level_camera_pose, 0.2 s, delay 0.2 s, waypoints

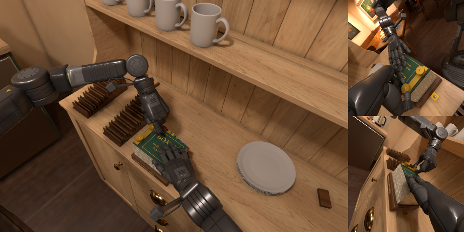R 12 662 309, -9 96 26, -34 -28 90, 30, tips 56 104 74, 27 144 96, 5 154 101, -18 145 97, -40 123 85. L -54 613 470, 0 100 0, -56 0 83, 10, tips 18 -29 107, 18 -64 108, 6 -44 63, -10 -43 56, -22 -42 51. Base. Camera 726, 2 76 65, 100 -3 0
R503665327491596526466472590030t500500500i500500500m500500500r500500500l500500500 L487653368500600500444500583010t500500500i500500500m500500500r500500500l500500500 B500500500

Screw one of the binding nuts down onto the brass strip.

R503668327493598519465479591016t501500500i500498503m501477519r500499500 L487653368500600501420500560020t499508500i499493500m500501505r500502503l501502502
